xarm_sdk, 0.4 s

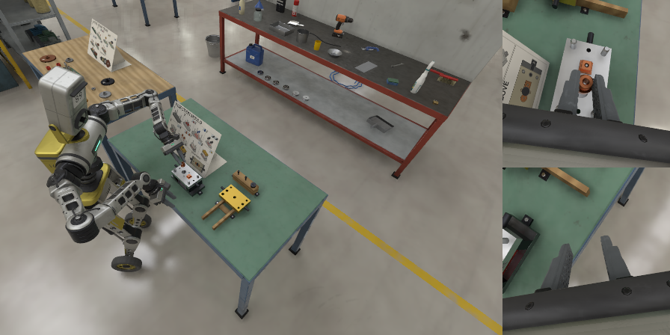R 459 -200 1010, 50 0 -87, 0 -100 0, 38. L 472 56 1012, 49 -50 -71, -71 -70 0, 18. Base. Camera 736 -887 2108, 8 63 -77, 100 -5 7
right.set_servo_cartesian([458.9, -199.9, 1009.5, -180.0, -30.0, 0.0])
right.set_gripper_position(295)
left.set_servo_cartesian([472.0, 55.5, 1011.8, -179.9, -44.7, -45.6])
left.set_gripper_position(136)
base.move(0.0, 0.0, 0.0)

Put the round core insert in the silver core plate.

right.set_servo_cartesian([458.9, -199.8, 1009.6, -180.0, -30.0, 0.0])
left.set_servo_cartesian([470.8, 52.3, 979.4, -179.9, -44.8, -45.6])
left.set_gripper_position(0)
